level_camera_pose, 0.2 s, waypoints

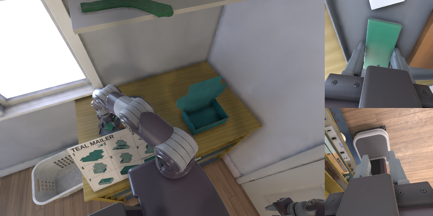R 469 774 -20, -6 100 -3, 36 0 -93, 38. L -340 882 470, 0 100 0, 98 0 -22, 52. Base. Head 68 56. Camera 899, 0 83 56, 100 0 0
R617694245494600497536500407038 L415721368500600500598500478052 B500500500 E500500

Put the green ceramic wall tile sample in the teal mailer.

L415718367500600501598500479038 B500500499 E497500
